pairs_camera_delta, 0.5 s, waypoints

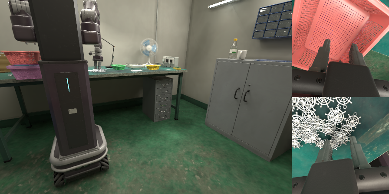R -503 -301 1382, -9 98 16, 92 15 -37, 39. L -919 -433 1059, -2 95 31, 79 -18 59, 41. Base. Camera 963, 2 -95 -32

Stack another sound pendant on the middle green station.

R: position x=-1 y=+19 z=+6 rotation rx=+1.4 ry=+0.2 rz=-0.5 | L: position x=+0 y=+0 z=+0 rotation rx=+0.0 ry=+0.1 rz=+0.0 | base forward=+0 left=+0 turn_left=+0.0
